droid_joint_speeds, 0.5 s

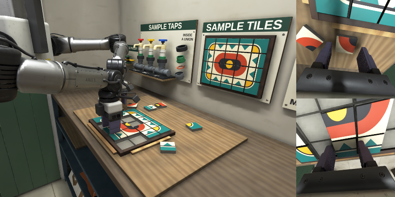R joints 90 54 -105 119 83 -77 31, 445 -245 44, 0 0 -100, 57 -82 0, 54. L joints 94 14 -107 105 90 -74 34, 437 -18 55, 0 0 -100, -83 -55 0, 60. Torso joints 244. Base. Camera 556 -833 352, 4 95 -32, 100 -3 2

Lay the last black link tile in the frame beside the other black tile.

[0.05, -0.04, 0.04, -0.02, 0.07, -0.05, 0.01, 0.36, 0.00, 0.00, 0.00, 0.00, 0.00, 0.00, 0.00, 0.36, 0.000, 0.000, 0.000, 0.000]
